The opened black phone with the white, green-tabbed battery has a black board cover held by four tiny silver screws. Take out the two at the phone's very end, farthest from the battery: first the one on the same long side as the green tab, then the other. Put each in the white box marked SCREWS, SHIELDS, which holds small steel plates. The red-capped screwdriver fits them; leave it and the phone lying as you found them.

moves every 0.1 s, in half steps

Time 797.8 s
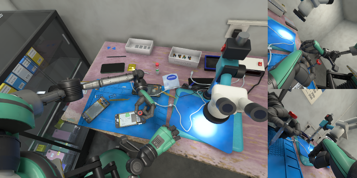C557 R517659292549579537555439556000t513540623i521548625m504550625r488551622l472553609e479638174 L485652304455514412411499545000t518462606i519446607m507455563r490457556l478459551e412622330

L502504499i503514491
L503506498
hold
L502504499
hold
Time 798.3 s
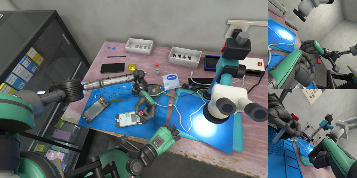C557 R517659292549579537555439556000t513540623i521548625m504550625r488551622l472553609e479638174 L486653303455514412411499545000t519462606i519446607m507455563r490457556l478459551e413622330

Ri500502500
hold
L498504501500492503500
L498504501498484501500
L497504502500478500500
